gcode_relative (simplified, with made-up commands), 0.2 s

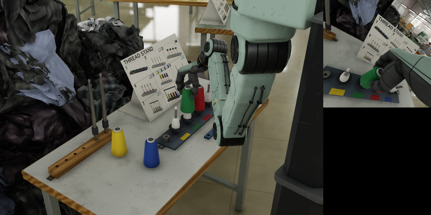R 568 -330 926, 0 1 -100, 99 -13 0, 40, tips 19 25 149, 31 83 150, 8 84 150, -13 52 67. Camera -336 761 1695, 60 -62 -51, -72 -69 -1

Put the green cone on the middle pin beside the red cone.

G91 G1 X0.1 Y0.1 Z-18.9 A0.0 B0.0 C0.0 S24.8
